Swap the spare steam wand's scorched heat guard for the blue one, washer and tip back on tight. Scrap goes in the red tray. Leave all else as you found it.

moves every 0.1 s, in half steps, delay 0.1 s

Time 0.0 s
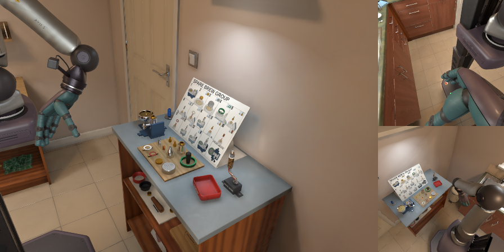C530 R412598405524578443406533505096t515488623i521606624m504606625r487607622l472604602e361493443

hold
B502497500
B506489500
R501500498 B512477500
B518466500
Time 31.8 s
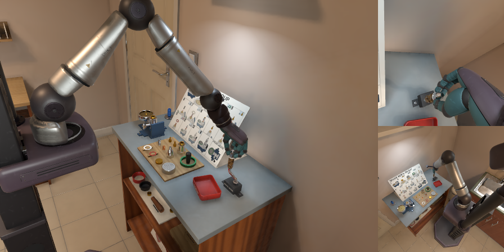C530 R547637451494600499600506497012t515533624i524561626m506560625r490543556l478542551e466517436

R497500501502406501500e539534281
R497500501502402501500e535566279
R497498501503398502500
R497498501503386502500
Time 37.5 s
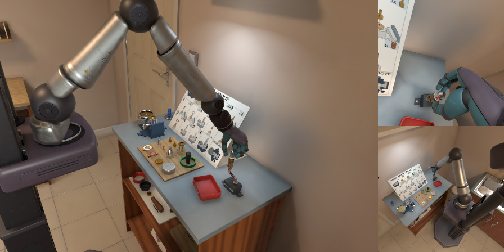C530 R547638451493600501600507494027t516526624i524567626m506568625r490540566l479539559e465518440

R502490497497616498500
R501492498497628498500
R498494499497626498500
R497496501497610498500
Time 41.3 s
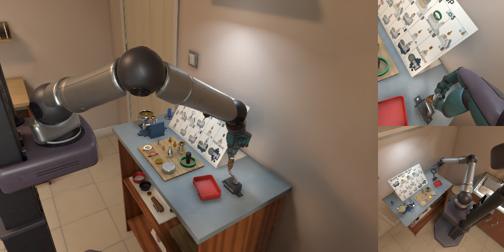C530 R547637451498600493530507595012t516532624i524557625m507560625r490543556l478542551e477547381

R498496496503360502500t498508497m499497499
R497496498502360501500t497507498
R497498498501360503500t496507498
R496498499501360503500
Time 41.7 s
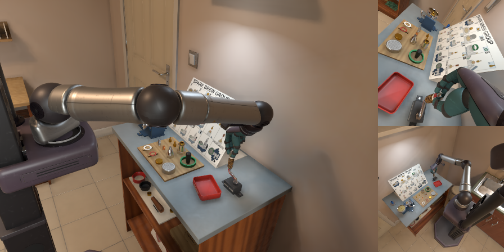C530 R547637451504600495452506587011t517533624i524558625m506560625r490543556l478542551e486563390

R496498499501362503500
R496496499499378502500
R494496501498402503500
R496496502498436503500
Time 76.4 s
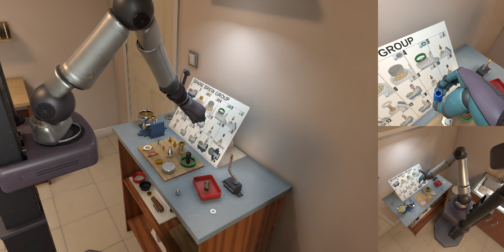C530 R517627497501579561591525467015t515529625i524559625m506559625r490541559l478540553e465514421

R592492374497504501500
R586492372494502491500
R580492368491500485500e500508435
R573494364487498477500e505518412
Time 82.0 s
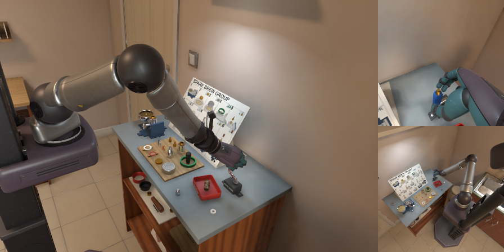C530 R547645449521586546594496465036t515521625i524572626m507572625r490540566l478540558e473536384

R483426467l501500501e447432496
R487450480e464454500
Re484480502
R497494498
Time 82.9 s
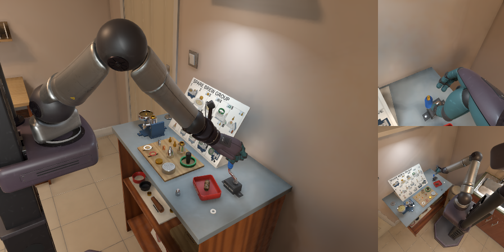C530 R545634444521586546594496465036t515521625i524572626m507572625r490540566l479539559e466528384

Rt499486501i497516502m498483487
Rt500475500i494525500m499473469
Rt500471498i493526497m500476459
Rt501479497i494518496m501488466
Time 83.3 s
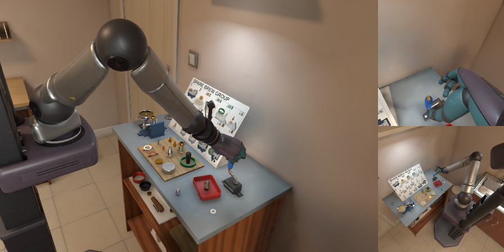C530 R545634444521586546594496465057t515499625i518596626m505546596r490540566l479539559e466528384

Rm501497481
Rt500496499m501499493
Rm500500495
Ri500501500
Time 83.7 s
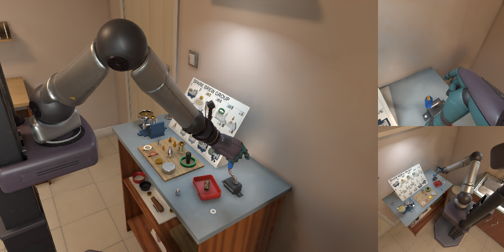C530 R545634444521586546594496465071t515488623i515605624m506543577r490540566l479539559e466528384

hold
hold
hold
R482530469484484506500t500514501i500491502
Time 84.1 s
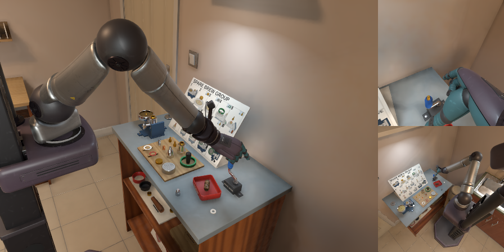C530 R545634444521586546594496465072t515488623i515606624m506543574r490540566l479539559e466528384

R467562438468466512500t500516501i500488502
R456584411455454514500t500514498i500487501
R451592403452448511500t500510493i500488494
R447594403451448509500t501511486i500489489
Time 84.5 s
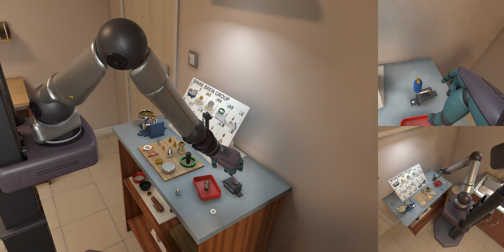C530 R539646431507595529599497488046t515505622i515590625m506543574r490540566l479539559e467528384

R447596405451448506500t501510485i501488483
R453592419457456503500t501511488i501490487
R462584437466464501500t501510494i501490493
R478574461478478500500t499500500i499501501e521552478
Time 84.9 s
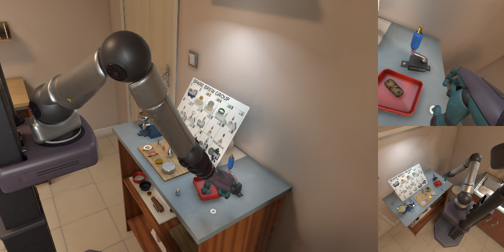C530 R531662416500600505599499516025t516519607i516575608m506543574r490540566l479539559e469535380

R488562482488490500500t500503499i500497499m501500497r500501498l500500498e521550483
R493542496i500496499m501500500r500501500l500499500
Rt501504499i501499498m500500501
Ri501497500r500500501l500500501
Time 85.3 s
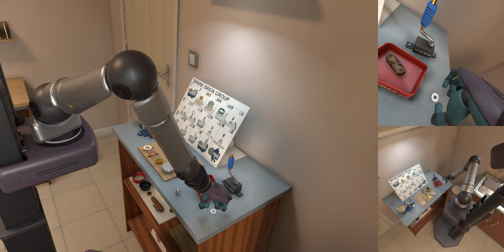C530 R530671413500600500598500520021t516522606i517572608m507543574r490541565l479539559e472541378

Rt500498500i500499500
Rt500500499i500496499m500500498r500500498l500501499
Rt500499500i500499500m500501500r500499500l500500501
Rt500503499i500498499m500500498r500500499l500500499
Rt500502501i500500501m500500501r500500501l500500501
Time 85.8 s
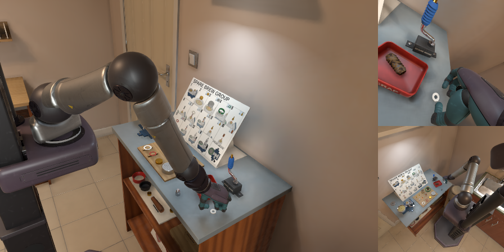C530 R530671413500600500598500520018t517523606i517570607m506543573r490540565l479539559e472542378

R497504501t500502500i500498500m501500500l500500499
R497514501t500499501i500501501m500500501l500500501
R498522499t501500500
R498524499i500501500
R497522501t500501500
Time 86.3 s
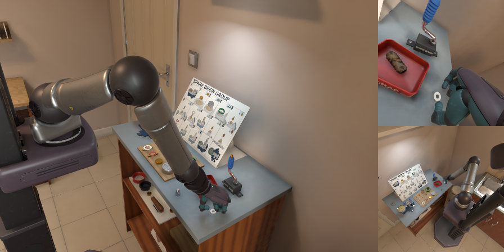C530 R530674413500600500598500520019t517523606i517570608m506543574r490540566l478539560e473545377

R497518501
R497514501
hold
hold
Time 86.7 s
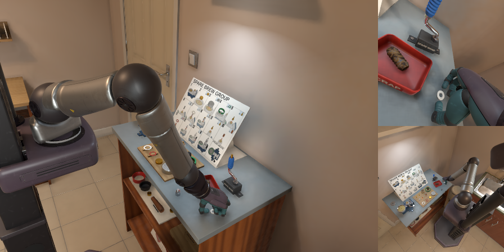C530 R530677413500600500598500520018t517524606i517570607m506543574r490540566l478539560e474547376

hold
Rt500505500i500495500
hold
Rt501504500
Rt501502500i501495500
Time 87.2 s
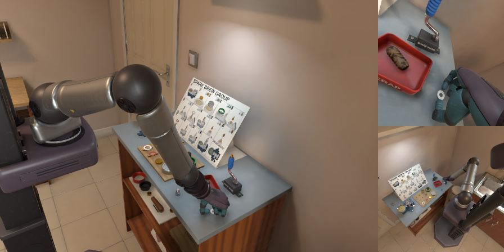C530 R530677413500600500598500520011t517528606i517566607m506543574r490540566l478539560e474547376

Ri501495500
Rt500497500
Ri500495500
Ri500495500
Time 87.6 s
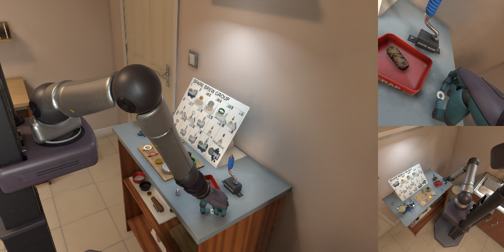C530 R530677413500600500598500520010t518527606i518561608m506543574r490540566l478539560e474547376

Ri500495500
Ri501495500
Rt500502499i500499499
Rt500505498i500498498m500500498r500500498l501500498
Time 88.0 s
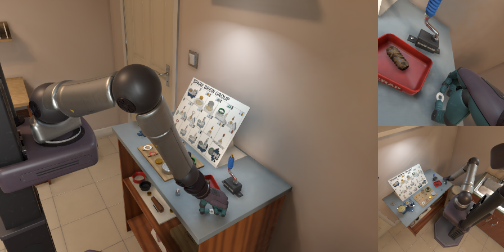C530 R530677413500600500598500520010t517526607i519557608m506543574r490540566l478539560e474547376

Ri500498498m500500497r500500497
Rt500504499i501496498l501500497
Rt500502499m500500497r500500497
Rm500500497r500500497l500500498
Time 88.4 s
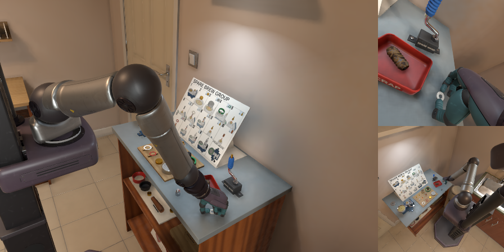C530 R530677413500600500598500520008t518528607i518559608m506543571r490540563l479539557e474547376

Rm500500497l500500498
Rm500500497r500500497l500500498
hold
R499494502m500500497l500501498
R499486502r499501498
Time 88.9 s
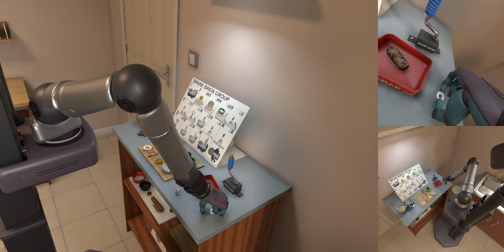C530 R530677413500600500598500520008t518528607i518559608m506544567r491540559l479540554e474547376

R499474502
R499462502500498500500
R502446511500492500500m500501499r500502499l500501499
R508430524499482502500
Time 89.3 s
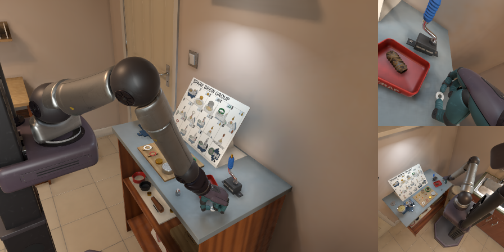C530 R530671414500600500598500521008t518528607i518559608m506544565r490541558l478541553e472542378

R518412550499468502500
R529398572499456502500
R539388586503452499500
R544386589505456496500
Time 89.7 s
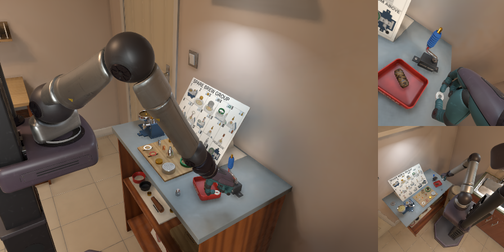C530 R535656424499600500591501542009t518528607i518559608m506545564r490543557l478541552e469531384

R549388590506460494500
R549394592506458494500
R552416603501450498500
R551444605496442502500e535518545
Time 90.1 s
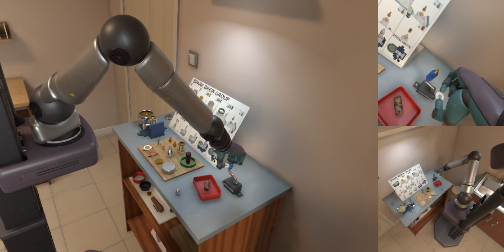C530 R543638440501600502577498564009t518528607i518559608m506545564r490543557l478541552e468526388

R537482582496454502500
R521510548496472502500
R505516518
R499510504
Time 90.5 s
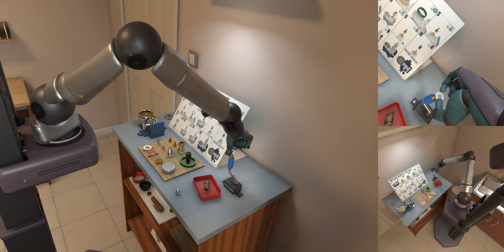C530 R548637451499600500562501578009t518528607i518559608m506545564r490543557l478541552e473531394

R497502501501500498500
hold
hold
hold
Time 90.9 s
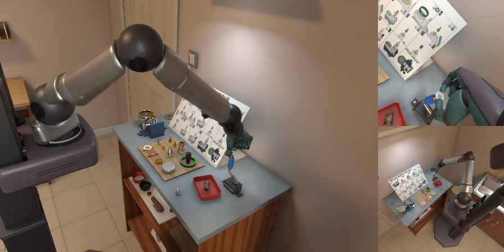C530 R548638451500600500562500579009t518528607i518559608m506545564r490543557l478541552e474531393

R498504499
R498510499
R498516499
R497518501
R497518501
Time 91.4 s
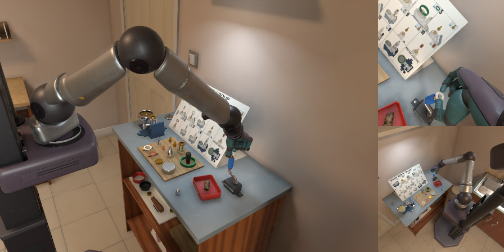C530 R548640451500600500562500578009t518528607i518559608m506545564r490543557l478541552e475533393

R497516501
hold
hold
R498500499
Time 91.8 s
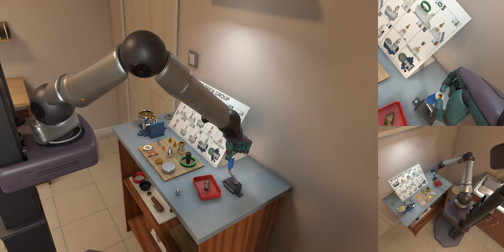C530 R548642451500600500562500578009t518528607i518559608m506545564r490543557l478541552e475534393

hold
hold
Rt499501500i500497499
Rt499500500i500499500
Rt500498500i500502500
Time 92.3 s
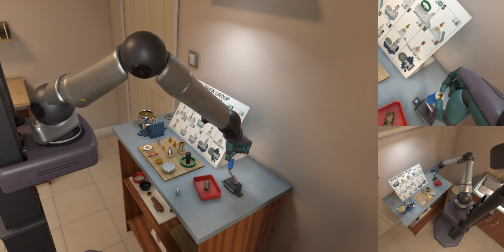C530 R548643451500600500562500578009t518528607i518559608m506545564r490543557l478541552e475534393

Rt500495500i500505500
Rt500492501i499512499m500499502r500500502l500500502
Rt500497500i499510500m500499506r500498503l500499504
Rm500500506r500499503
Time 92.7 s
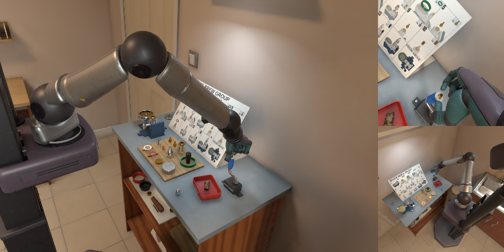C530 R548643451500600500562500578020t517522608i518569608m506544566r490542559l478541554e475534393

Rt499502499i499501500m500500506l501498504
R497480501m500500505r500498504
R497448501l501499503
R497436501r500498503
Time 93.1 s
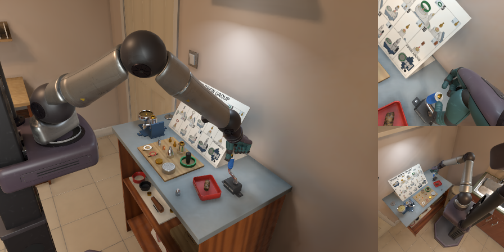C530 R549640451500600500562500579018t517523607i517570608m506543573r490540563l479539558e474532393

R497452501r500500502
hold
R497492501r500501501
Rr500501501
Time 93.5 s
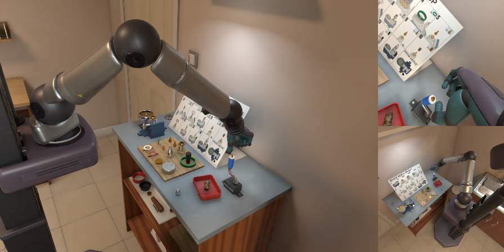C530 R548634451500600500562500578018t517524607i517570608m506543574r490540565l479539559e472529394

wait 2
Rt501498504i500504506m500500505
Rt501489513i501515515m499505523
Rt501476517i502527516m499528544
Rt499470512i504530509m500552544
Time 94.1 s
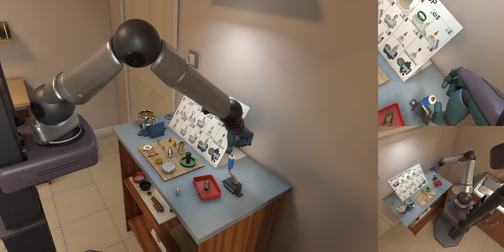C530 R548634451500600500562500578029t518518615i517580619m506544588r490540566l479539559e472529394

Rt500475504i505517503m501553528
Rt498486499i505506500m502539508
Rt498494499i504503499m501519500
Ri502502499
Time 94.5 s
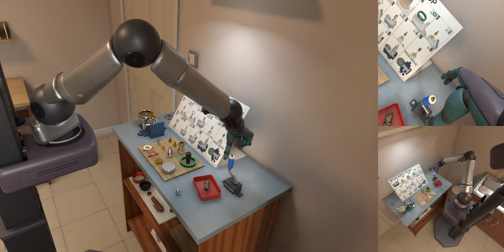C530 R548634451500600500562500578096t516489623i522602625m506602626r490540566l479539559e472529394

hold
hold
hold
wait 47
R450502489504474501500t500510502i500497500m500493501
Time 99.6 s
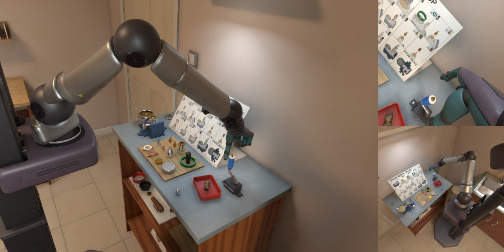C530 R548634451500600500562500578096t515488623i524602626m506607625r490540566l479539559e472529394

R406508476507448500500t500517502i500490500m500487501
R373520464509428497500t500516501
R369532459510420492500t500511500m500489500
R372550459508416491500t500510500i500494499m500489500
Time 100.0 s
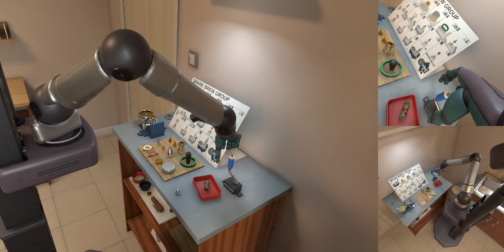C530 R531637446500600504532496595073t515505625i523592626m506593626r490540566l479539559e467534376

R374562458507416490500t500513500i500490500m500489500
R377568458503418492500t500513500i500489500m500488500
R378570456498422496500t500510500i500489500m500488500
R386572459492428502500t500508500i500489500m500488500
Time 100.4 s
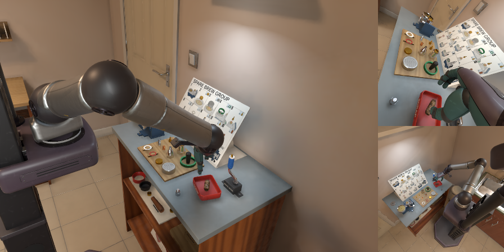C530 R511648439503600507485494599046t515519625i523580626m506579626r490540566l479539559e463545364

R400572463488438504500t500502500i500493500m500494500
R430570475489458505500t500503500i500494500m500495500
R461562486t500502499i500498499m500497499
R483544496t500507498i500496499m500495498r500500497l500500498
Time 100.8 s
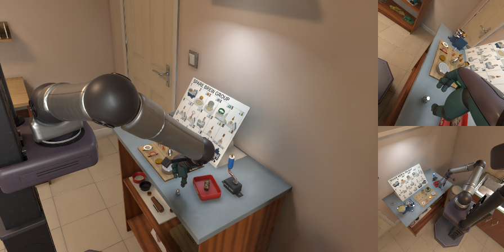C530 R498660433499600502458498591034t515523625i523572626m506571626r490540566l479539559e466550364

Rt500501500i500499500m500500499r500500501l500500501
Rm500501500r500500501l500500501
Rt500497501
hold
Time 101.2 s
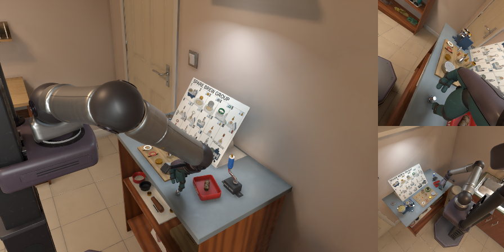C530 R497663433499600501457498590032t515524625i523571626m506570625r490540566l479539560e467552364

hold
R500512500t500501500i500499500m500499500
R499524502t500501500
R499534502
R497534501500498500500
R497534501
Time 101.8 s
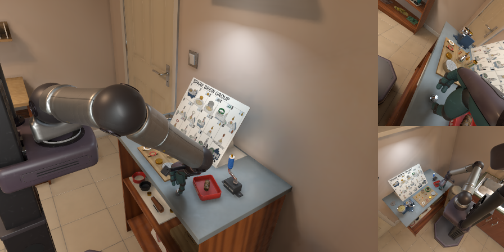C530 R498667433499600501457498590030t515524625i523570626m506569625r490540566l479539560e469556364

R497532501
R497522501
hold
hold
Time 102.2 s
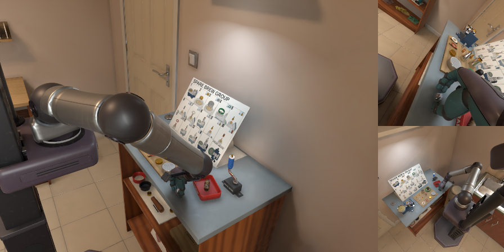C530 R497672433499600501457498590030t515524625i523570626m506569625r490540566l479539560e470559365

R497500501t500505500i500495500m500496501
hold
Rt500505500i500494500m500495500
Rt500505500i500494500m500494500
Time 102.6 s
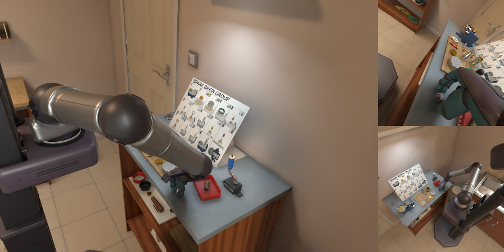C530 R497672433499600501457498590023t515528625i523565626m506566626r490540566l479539560e470559365

Rt500504500i500494500m500494500
Rt500505500i500494500m500495500
Rt500500499i500494500m500499500
Rt500503499i500498499m500498499
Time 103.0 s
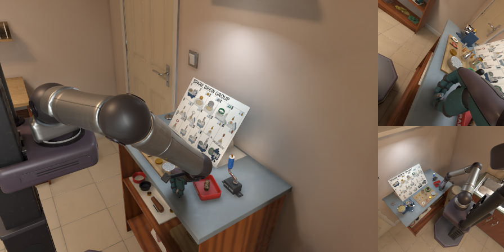C530 R497672433499600501457498590014t515531625i524560626m506561626r490540566l479539560e470559365

Rt500507498i500498499m500496498r500500498l500500498
Ri500500499r500500497
Rl501500497
Ri499498500r500500497
